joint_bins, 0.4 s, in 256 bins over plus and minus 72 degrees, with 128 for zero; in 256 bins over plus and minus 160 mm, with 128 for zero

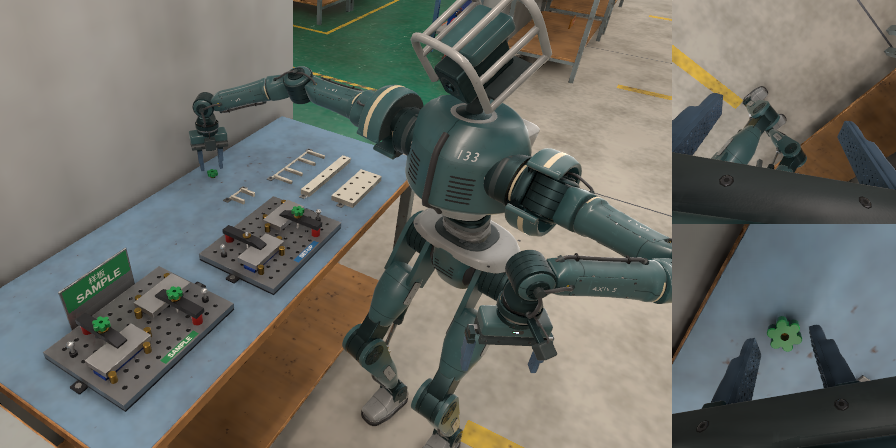R joints 45 90 -70 47 -72 72 -112, 252 -759 42, -1 0 -100, -91 41 1, 47. L joints 116 77 -107 117 99 -94 86, 373 349 195, 0 0 -100, 72 -70 0, 110. Torso joints 389. Base. Camera 1029 568 941, -58 -56 -60, -72 69 5

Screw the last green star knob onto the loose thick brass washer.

125 125 126 126 131 124 127 110 128 128 128 128 128 128 128 255 128 128 128 128
